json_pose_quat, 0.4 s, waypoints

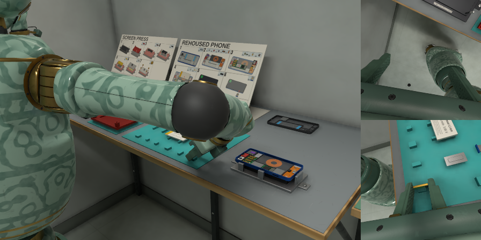R 381 -349 20, 14 70 -70, 98 -20 0, 27. L 354 374 212, 0 0 -100, 0 -100 0, 110. Base. Camera -289 -800 463, 74 55 -38, 57 -82 -7
{"right": {"position": [0.381, -0.349, 0.020], "rotation": [0.244, -0.716, -0.583, -0.297], "gripper": 0.027}, "left": {"position": [0.354, 0.374, 0.212], "rotation": [0.000, -1.000, 0.000, 0.001], "gripper": 0.110}, "base": [0.000, 0.000, 0.000]}

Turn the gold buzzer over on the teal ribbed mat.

{"right": {"position": [0.381, -0.349, 0.023], "rotation": [0.227, -0.724, -0.590, -0.276], "gripper": 0.023}}
